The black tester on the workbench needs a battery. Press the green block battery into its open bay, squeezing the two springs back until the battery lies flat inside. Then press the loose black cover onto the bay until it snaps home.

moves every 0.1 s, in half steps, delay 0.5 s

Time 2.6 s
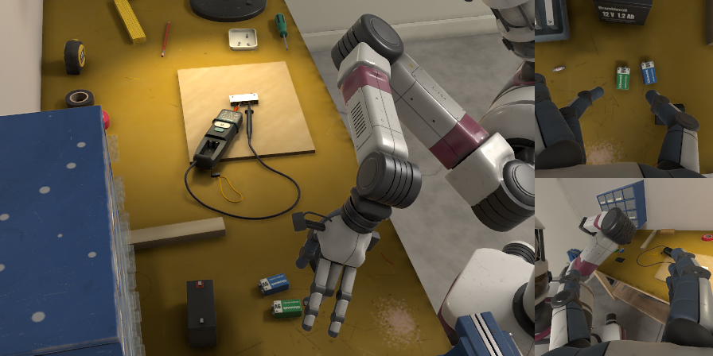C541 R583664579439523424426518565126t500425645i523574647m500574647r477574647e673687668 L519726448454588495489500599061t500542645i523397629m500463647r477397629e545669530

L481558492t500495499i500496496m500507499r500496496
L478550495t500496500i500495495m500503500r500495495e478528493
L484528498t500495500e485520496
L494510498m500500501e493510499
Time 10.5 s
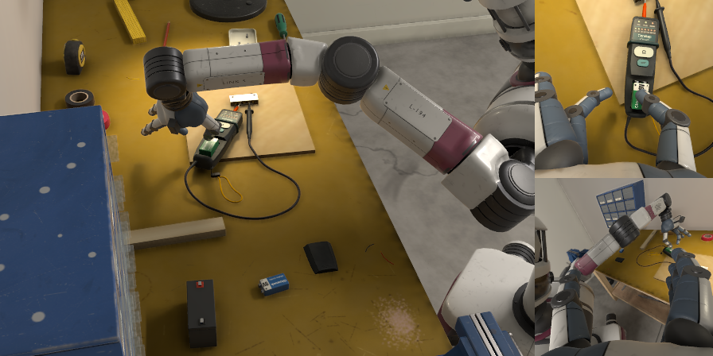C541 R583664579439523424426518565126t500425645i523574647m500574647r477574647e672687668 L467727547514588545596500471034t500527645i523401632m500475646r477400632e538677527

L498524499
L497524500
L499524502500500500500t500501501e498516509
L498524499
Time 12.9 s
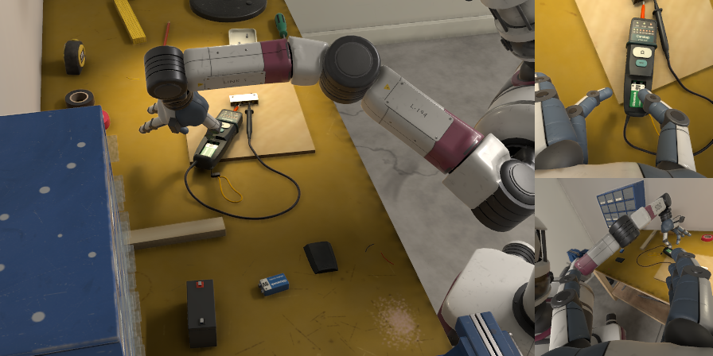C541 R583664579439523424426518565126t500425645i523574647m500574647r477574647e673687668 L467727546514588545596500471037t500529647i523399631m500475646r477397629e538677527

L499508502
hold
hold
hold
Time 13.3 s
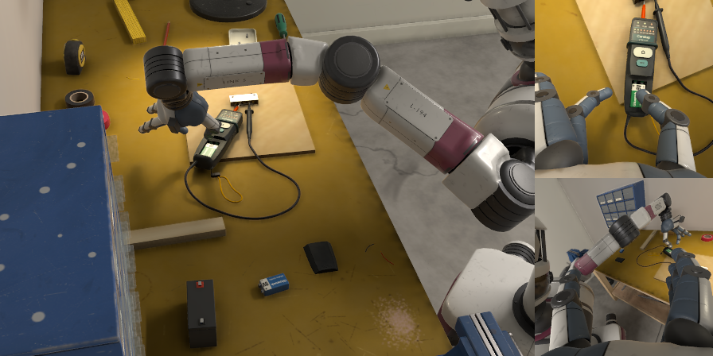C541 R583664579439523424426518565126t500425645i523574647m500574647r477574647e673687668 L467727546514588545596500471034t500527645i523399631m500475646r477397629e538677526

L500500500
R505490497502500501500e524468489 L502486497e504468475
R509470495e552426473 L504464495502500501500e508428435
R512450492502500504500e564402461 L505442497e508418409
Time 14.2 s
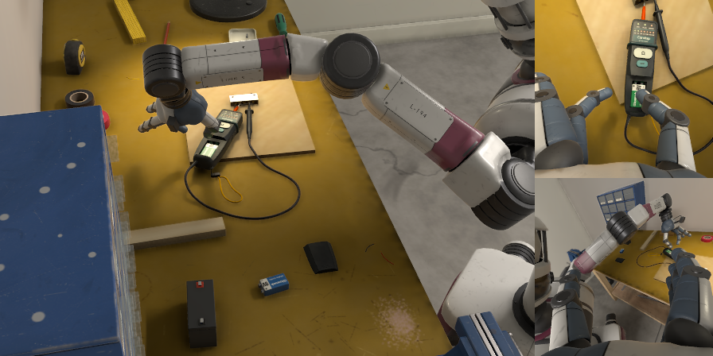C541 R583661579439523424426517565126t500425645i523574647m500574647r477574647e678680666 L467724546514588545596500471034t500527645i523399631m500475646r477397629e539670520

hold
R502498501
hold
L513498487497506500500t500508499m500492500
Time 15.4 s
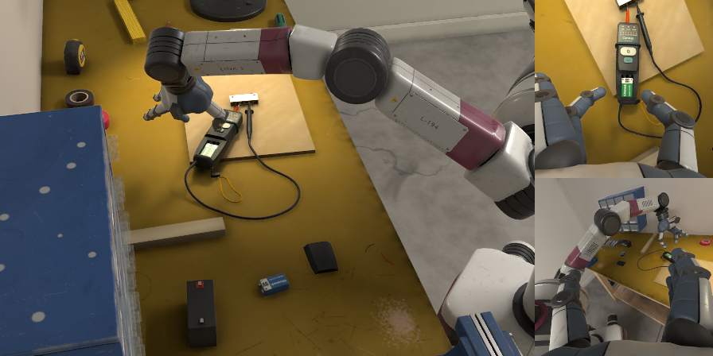C541 R582654579439523424426518565126t500425645i523574647m500574647r477574647e688660657 L472717540516590541593500462058t500538645i523399631m500463647r477397629e540656501

L575502419487534510500e569458545
L575500419488534508500e571476587
L573498418488532511500e567492599
L572504419490532513500e558500584
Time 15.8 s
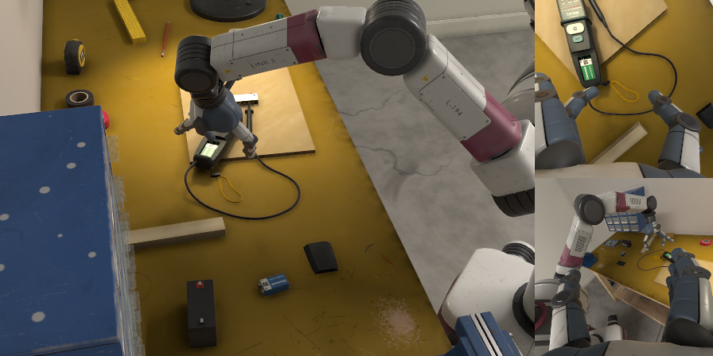C541 R583654579439523424426518565126t500425645i523574647m500574647r477574647e688660657 L487718523519594528582501442074t500546645i523399631m500455647r477397629e552640497

L571514421490532513500e548504568
L568528424490534513500e536506551
L566544427490534513500e524508537
L558556436491532511500e513508523
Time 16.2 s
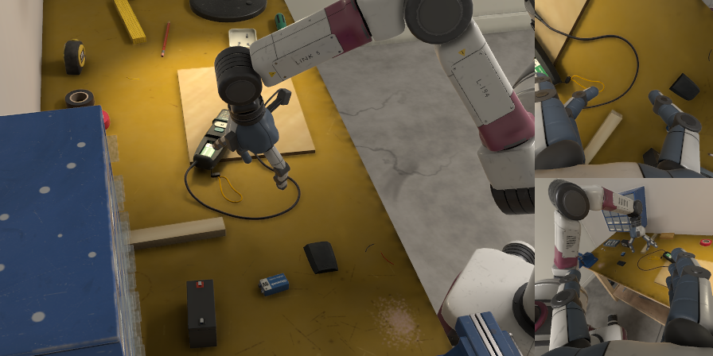C541 R583654579439523424426518565126t500425645i523574647m500574647r477574647e688660657 L504718506517597516565501424074t500546645i523399631m500455647r477397629e567631503

L544564451493532512500e501506511
L528560468494528511500e494502501
L515550484497516508500e487502494
L504538495498508503500
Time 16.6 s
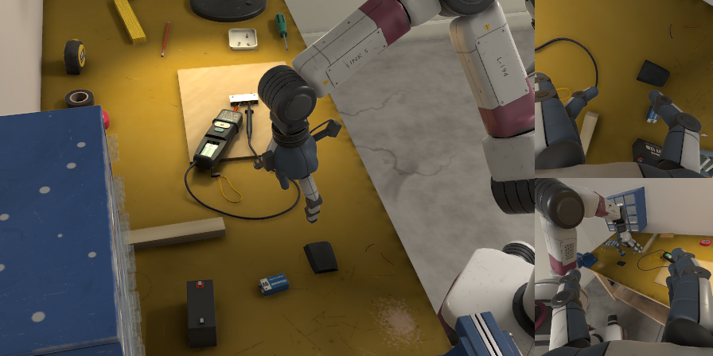C541 R583654579439523424426518565126t500425645i523574647m500574647r477574647e688660657 L519721488510599507546501411074t500547645i523399631m500455647r477397629e578630517

L500526500
L500514500
L500504500
hold
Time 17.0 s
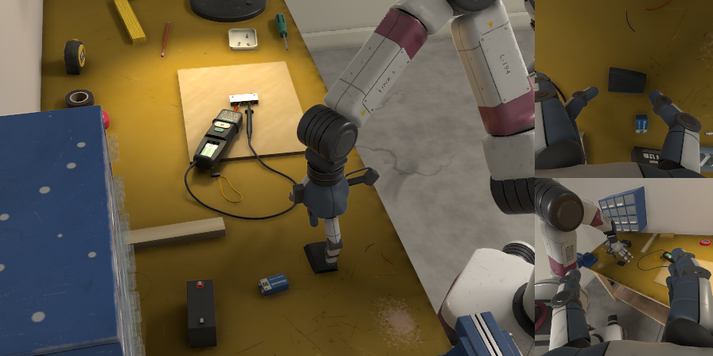C541 R583654579439523424426518565126t500425645i523574647m500574647r477574647e688660657 L528733478502600501524501403074t500547645i523399631m500455647r477397629e578631519

hold
hold
hold
hold
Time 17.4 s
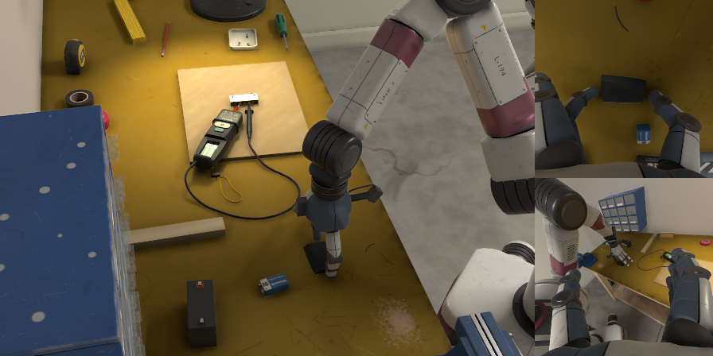C541 R583654579439523424426518565126t500425645i523574647m500574647r477574647e688660657 L529739477501600500521500402074t500547645i523399631m500455647r477397629e576632518

L500496500
hold
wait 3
L500502500
L500504500
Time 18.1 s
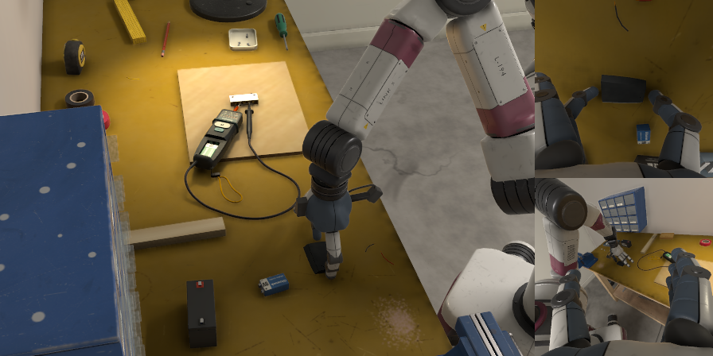C541 R583654579439523424426518565126t500425645i523574647m500574647r477574647e688660657 L529739477501600500521500402074t500547645i523399631m500455647r477397629e576632518

L500506500
hold
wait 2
L499502502
L496506502500500503500
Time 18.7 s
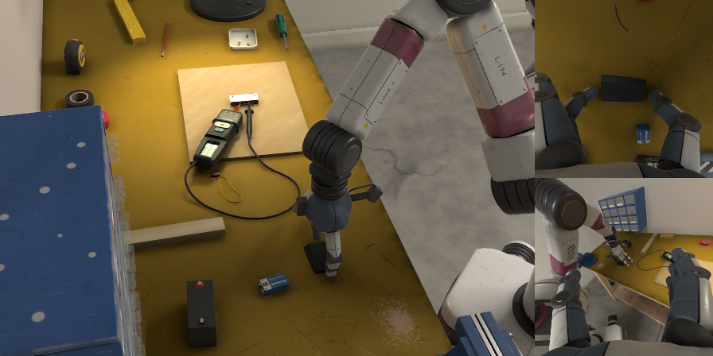C541 R583654579439523424426518565126t500425645i523574647m500574647r477574647e688660657 L529739477501600500521500402074t500547645i523399631m500455647r477397629e576632518

hold
hold
hold
L497502500498498499500t500496500i500498498m500505500
Lt500495500
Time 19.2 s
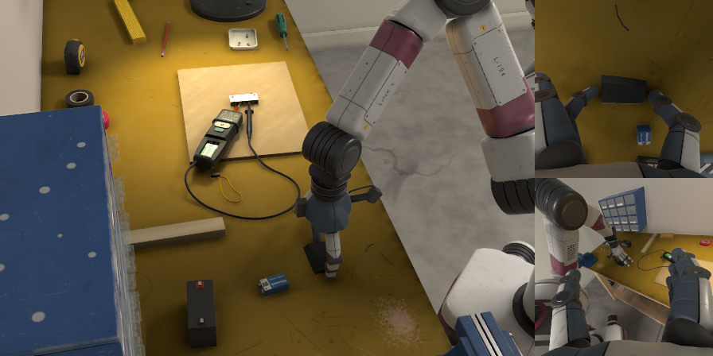C541 R583654579439523424426518565126t500425645i523574647m500574647r477574647e688660657 L529740477500600500521500402074t500547645i523399631m500455647r477397629e575632518

Lm500505500
L498502499t500495500m500505501
Lm500505501
Lt500495500m500505501
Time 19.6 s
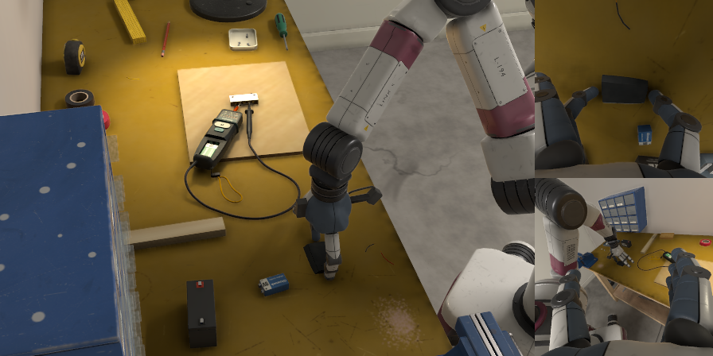C541 R583654579439523424426518565126t500425645i523574647m500574647r477574647e688660657 L528740477499600500521500402074t500547645i523399631m500455646r477397629e575632517

Lt500495500m500505500
Lt500500499m500501500
Lt500498500i500499499m500506500r500502502
L498500499i500501501r500506505
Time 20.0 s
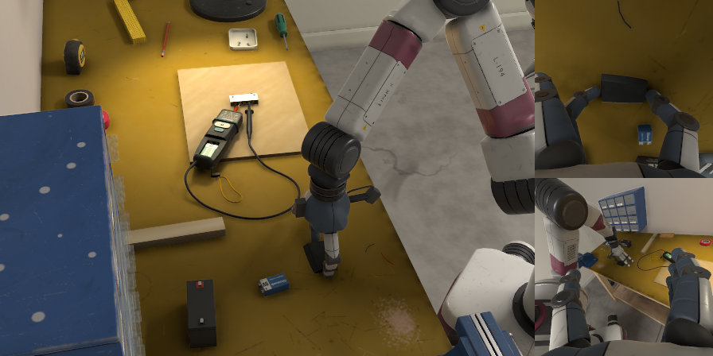C541 R583654579439523424426518565126t500425645i523574647m500574647r477574647e688660657 L528740477500600500522500402067t500542645i523400632m500457646r477397629e575632518

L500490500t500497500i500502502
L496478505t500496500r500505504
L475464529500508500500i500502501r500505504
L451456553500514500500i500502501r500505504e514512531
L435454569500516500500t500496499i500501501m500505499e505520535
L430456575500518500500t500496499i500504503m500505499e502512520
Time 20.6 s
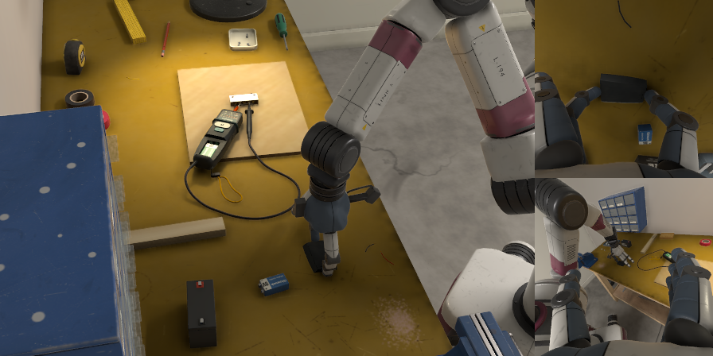C541 R583654579439523424426518565126t500425645i523574647m500574647r477574647e688660657 L528740477500600500522500402064t500540645i523401633m500459647r477400632e575632518

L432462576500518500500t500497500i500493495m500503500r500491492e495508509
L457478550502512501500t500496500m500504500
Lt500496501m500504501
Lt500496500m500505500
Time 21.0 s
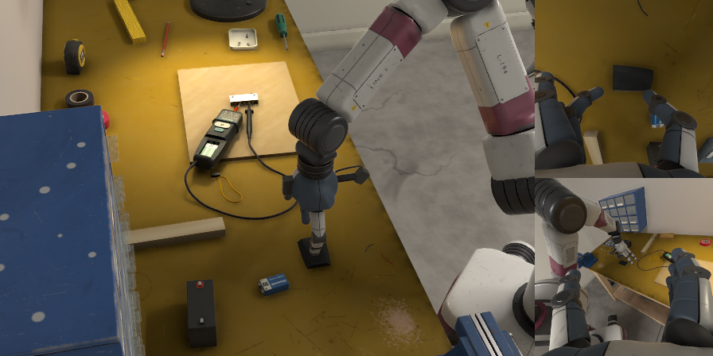C541 R583654579439523424426518565126t500425645i523574647m500574647r477574647e688660657 L521732485500600500515500401057t500537645i523404635m500463647r477406636e578633521

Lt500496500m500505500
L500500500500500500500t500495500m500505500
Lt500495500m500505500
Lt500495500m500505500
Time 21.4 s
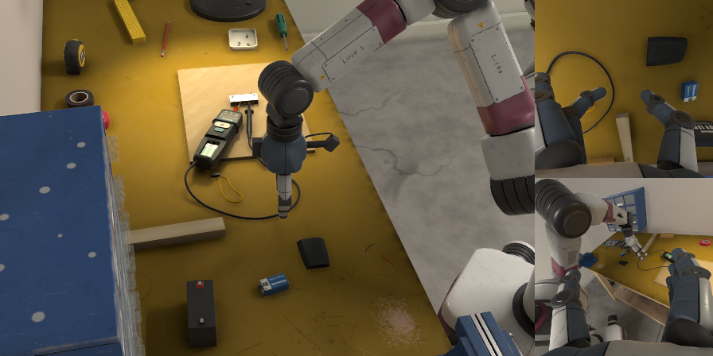C541 R583654579439523424426518565126t500425645i523574647m500574647r477574647e688660657 L510726498500600499505499400049t500534645i523400631m500467646r477400631e578635525

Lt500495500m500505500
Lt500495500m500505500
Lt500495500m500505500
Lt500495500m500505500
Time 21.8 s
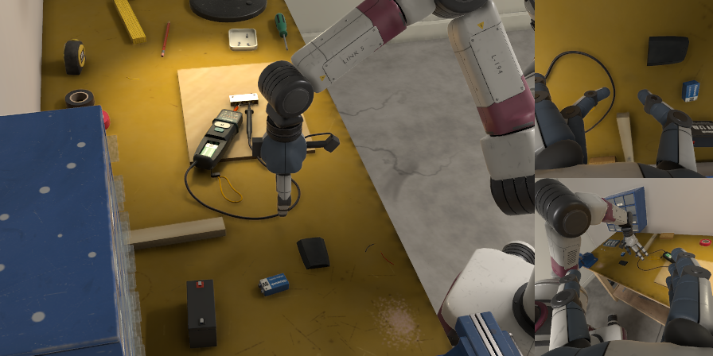C541 R583654579439523424426518565126t500425645i523574647m500574647r477574647e688660657 L510726498500600500505500400039t500529645i523398629m500473646r477398629e578635525

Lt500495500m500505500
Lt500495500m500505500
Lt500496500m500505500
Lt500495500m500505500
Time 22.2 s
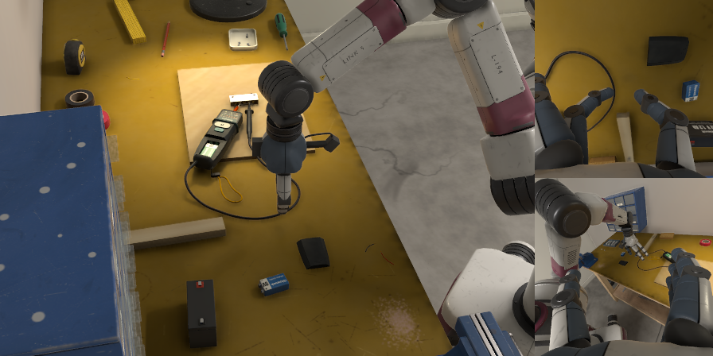C541 R583654579439523424426518565126t500425645i523574647m500574647r477574647e688660657 L510726498500600500505500400028t500524645i523398629m500478646r477398629e578635525

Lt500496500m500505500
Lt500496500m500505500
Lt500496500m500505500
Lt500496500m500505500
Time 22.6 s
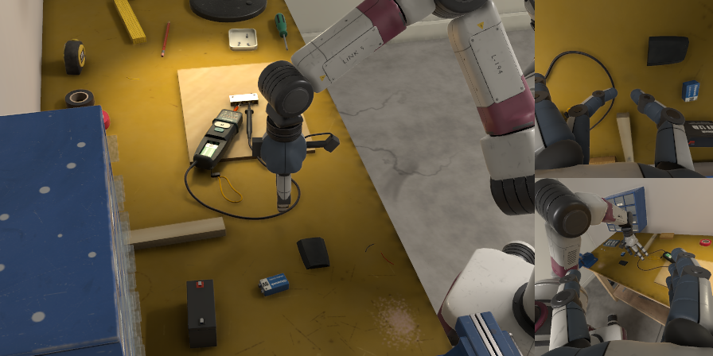C541 R583654579439523424426518565126t500425645i523574647m500574647r477574647e688660657 L510726497500600500505500400018t500519645i523398629m500484647r477398629e578635525

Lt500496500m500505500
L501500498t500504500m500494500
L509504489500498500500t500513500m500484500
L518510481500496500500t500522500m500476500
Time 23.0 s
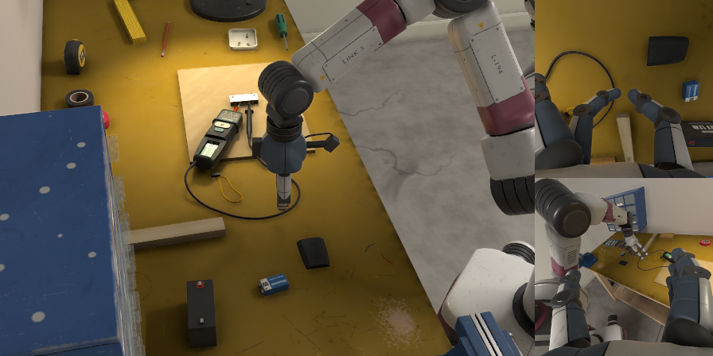C541 R583654579439523424426518565126t500425645i523574647m500574647r477574647e688660657 L510726497500600500505500400008t500514645i523398629m500489647r477398629e578635525

L523512475500496500500t500527500m500472500
L523510475500496500500t500527500m500474500
L521510473500496500500
L521512473498496499500
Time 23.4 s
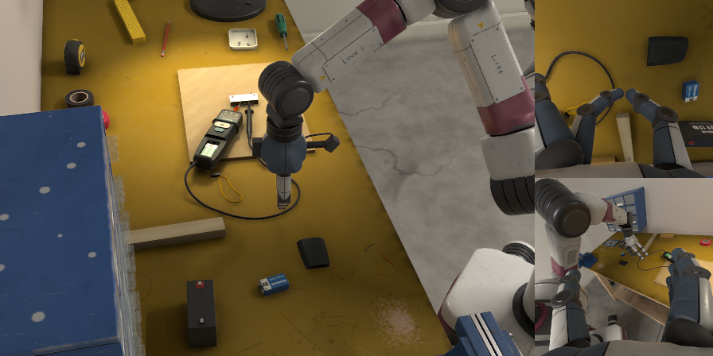C541 R583654579439523424426518565126t500425645i523574647m500574647r477574647e688660657 L510726497500600500505500400004t500513645i523398629m500491647r477398629e578635525

L521512473498494499500e500498497
L521512476500494500500e500498497
L521512476500496500500e501496493
L523510475500496500500e501496493
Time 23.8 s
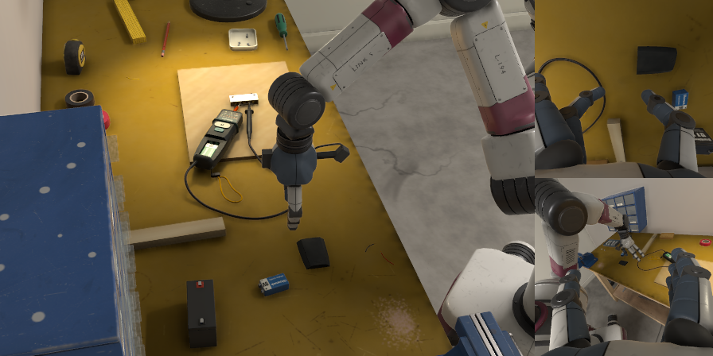C541 R583654579439523424426518565126t500425645i523574647m500574647r477574647e688660657 L515728492500600500508500400060t500539645i523398629m500461647r477398629e579633523

L521512476500496500500e499498494
L516514480500496500500
L512516484500496500500
L510516487498494499500
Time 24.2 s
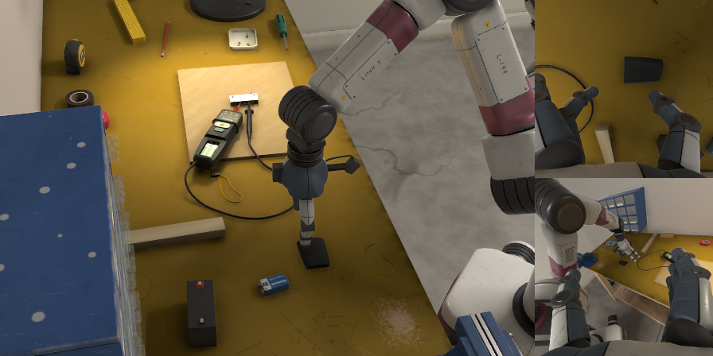C541 R583654579439523424426518565126t500425645i523574647m500574647r477574647e688660657 L519731487500600500512500401074t500547645i523398629m500455647r477398629e579632521

L509516492
L508516493500496500500
L504510495
hold
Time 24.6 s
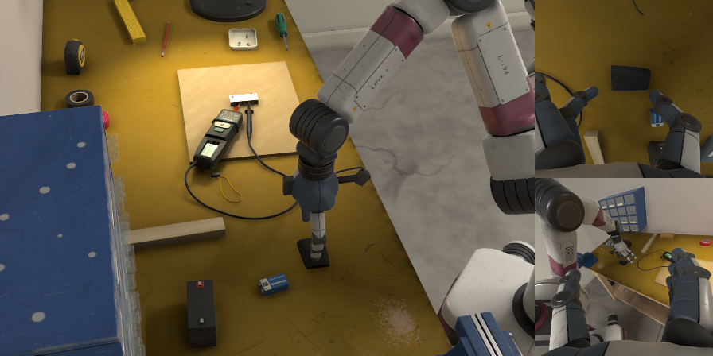C541 R583654579439523424426518565126t500425645i523574647m500574647r477574647e688660657 L523733482500600500515500401075t500547645i523398629m500455647r477398629e578631520

hold
L500510500
L500518500
L499518502
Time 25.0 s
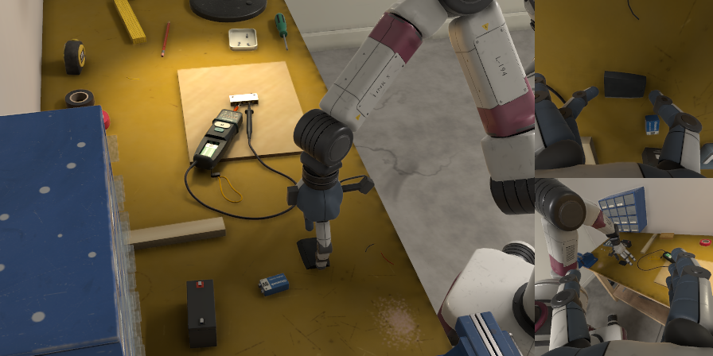C541 R583654579439523424426518565126t500425645i523574647m500574647r477574647e688660657 L525737480500600500518500402075t500547645i523398629m500455647r477398629e577632518

L499512502
L500506500
hold
hold
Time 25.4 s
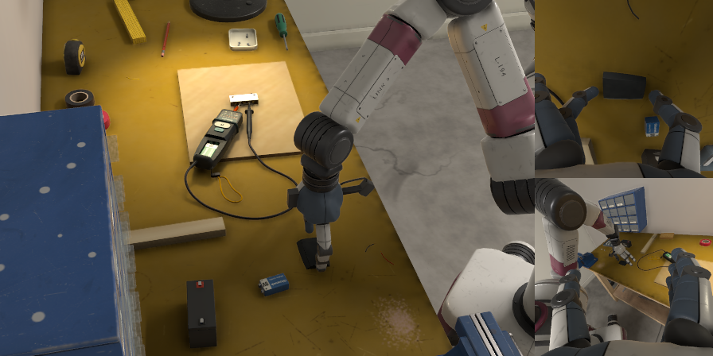C541 R583654579439523424426518565126t500425645i523574647m500574647r477574647e688660657 L525738480500600500518500402075t500547645i523397629m500455647r477398629e576632518

hold
Lt500495500m500505500
L500502500501500498500
Lt500495500
